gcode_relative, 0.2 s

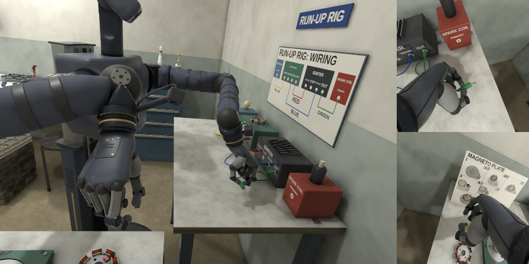R 401 -430 219, 25 5 -97, 18 -98 0, 11, tips 17 28 106, 17 66 107, 6 43 74, -10 40 66, -21 39 59. L 550 -48 72, -7 -43 -90, -81 -50 30, 1, tips 18 -34 106, 19 -55 108, 7 -45 63, -10 -43 56, -22 -42 51. Base. Camera 561 -677 494, -24 89 -38, 95 30 11

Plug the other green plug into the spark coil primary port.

T1 G91 G1 X0.0 Y0.0 Z0.0 A0.0 B0.0 C0.0 S11.4
T2 G91 G1 X7.9 Y1.6 Z0.0 A-1.1 B1.9 C7.4 S0.0
